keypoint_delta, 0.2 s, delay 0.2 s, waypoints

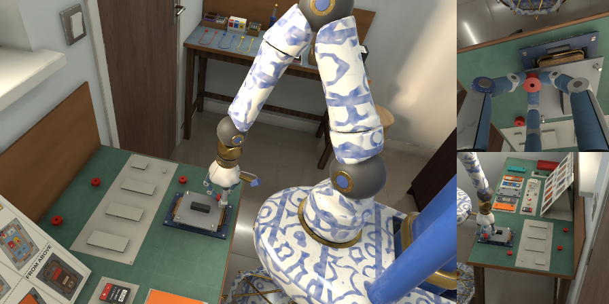R 65 689 566, 0 100 0, -81 0 -59, 20, tips 0 -19 146, 15 9 146, -15 10 146. Base. Camera 737, 9 66 74, 99 -13 0

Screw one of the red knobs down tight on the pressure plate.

R499500499496499473509500531t500511495i486492493m513491492 B500500500
